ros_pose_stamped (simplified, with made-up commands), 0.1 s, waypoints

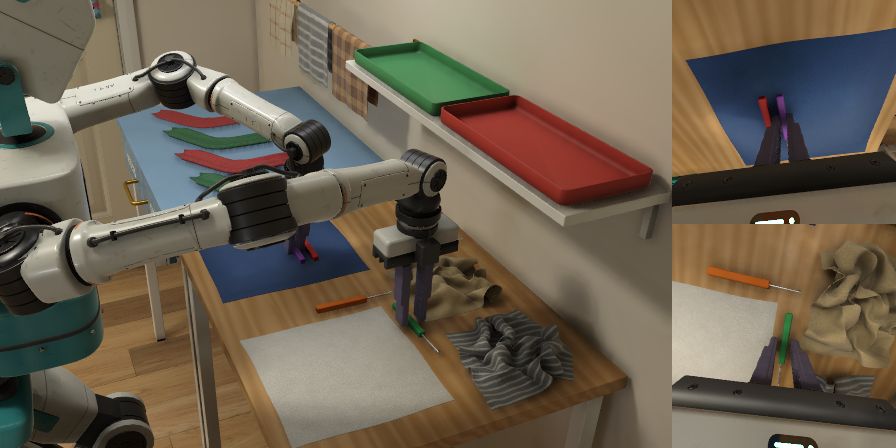R 606 -258 803, 0 1 -100, 100 4 0, 23. L 507 28 797, 0 31 -95, -100 0 0, 10. Base. Camera 96 -1138 1554, 34 80 -50, 92 -39 0
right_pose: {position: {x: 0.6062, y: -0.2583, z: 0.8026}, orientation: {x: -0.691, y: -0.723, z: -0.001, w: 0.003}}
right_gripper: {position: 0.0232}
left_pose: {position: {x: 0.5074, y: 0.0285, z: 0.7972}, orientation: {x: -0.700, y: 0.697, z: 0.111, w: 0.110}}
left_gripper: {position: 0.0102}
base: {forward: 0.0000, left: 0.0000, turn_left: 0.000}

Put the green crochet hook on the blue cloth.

right_pose: {position: {x: 0.6065, y: -0.2578, z: 0.8006}, orientation: {x: -0.691, y: -0.723, z: -0.001, w: 0.003}}
left_pose: {position: {x: 0.5075, y: 0.0287, z: 0.7980}, orientation: {x: -0.697, y: 0.699, z: 0.110, w: 0.111}}
left_gripper: {position: 0.0162}
